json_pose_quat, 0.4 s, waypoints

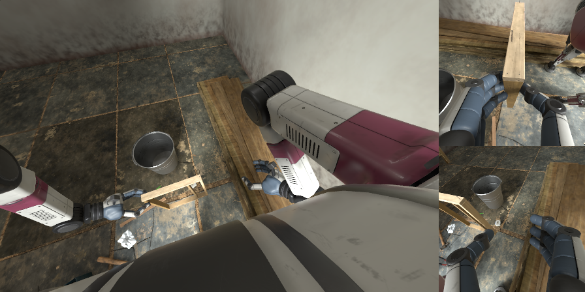R 445 -205 542, 69 38 -62, 42 -90 -8, 63, tips 0 -41 145, 23 40 146, 0 40 146, -23 40 146. L 489 260 462, 8 -81 -58, -100 -9 -2, 21, tips 0 21 144, 23 -11 146, 0 -18 146, -23 -14 147. Head -17 62. Camera 304 -19 1135, 45 -14 -88, -30 -95 0
{"right": {"position": [0.445, -0.205, 0.542], "rotation": [0.129, -0.882, -0.180, -0.417], "gripper": 0.063, "thumb": [0.000, -0.041, 0.145], "index": [0.023, 0.040, 0.146], "middle": [0.000, 0.040, 0.146], "ring": [-0.023, 0.040, 0.146]}, "left": {"position": [0.489, 0.260, 0.462], "rotation": [0.303, 0.655, -0.602, 0.342], "gripper": 0.021, "thumb": [0.000, 0.021, 0.144], "index": [0.023, -0.011, 0.146], "middle": [0.000, -0.018, 0.146], "ring": [-0.023, -0.014, 0.147]}, "head": [-0.302, 1.080]}

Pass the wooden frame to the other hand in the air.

{"right": {"position": [0.470, -0.178, 0.541], "rotation": [0.211, -0.810, -0.373, -0.400], "gripper": 0.064, "index": [0.023, 0.040, 0.147], "middle": [0.000, 0.040, 0.147], "ring": [-0.023, 0.040, 0.147]}, "left": {"position": [0.517, 0.205, 0.483], "rotation": [0.330, 0.608, -0.646, 0.322], "gripper": 0.007, "thumb": [0.000, -0.011, 0.127], "index": [0.023, 0.005, 0.139], "middle": [0.000, 0.000, 0.139], "ring": [-0.023, 0.008, 0.136]}, "head": [-0.305, 1.081]}
